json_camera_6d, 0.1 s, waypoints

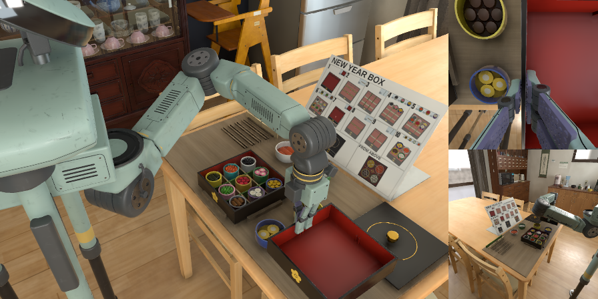R 180 170 924, 3 80 60, 55 49 -68, 5. Base. Camera 1523, -3 -80 -60
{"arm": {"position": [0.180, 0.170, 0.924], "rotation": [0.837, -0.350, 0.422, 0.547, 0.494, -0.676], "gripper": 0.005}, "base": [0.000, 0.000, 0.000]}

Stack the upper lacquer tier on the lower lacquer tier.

{"arm": {"position": [0.145, 0.128, 0.966], "rotation": [0.841, -0.348, 0.414, 0.540, 0.492, -0.683], "gripper": 0.000}, "base": [0.000, 0.000, 0.000]}
